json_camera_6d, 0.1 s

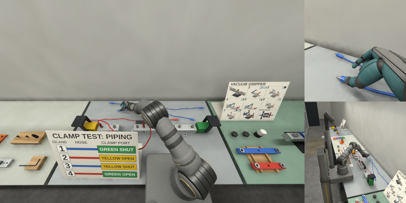R -256 48 835, -73 47 49, -13 -80 58, 16, tips 13 19 104, 13 59 105, 6 36 62. Base. Camera 701, 0 -66 -75
{"arm": {"position": [-0.256, 0.048, 0.835], "rotation": [-0.672, -0.359, -0.648, -0.130, -0.804, 0.580], "gripper": 0.016, "thumb": [0.013, 0.019, 0.104], "index": [0.013, 0.059, 0.105], "middle": [0.006, 0.036, 0.062]}, "base": [0.000, 0.000, 0.000]}

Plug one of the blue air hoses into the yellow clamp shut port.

{"arm": {"position": [-0.257, 0.050, 0.836], "rotation": [-0.674, -0.364, -0.642, -0.122, -0.803, 0.583], "gripper": 0.016, "thumb": [0.013, 0.019, 0.104], "index": [0.013, 0.059, 0.105], "middle": [0.006, 0.037, 0.061]}, "base": [0.000, 0.000, 0.000]}
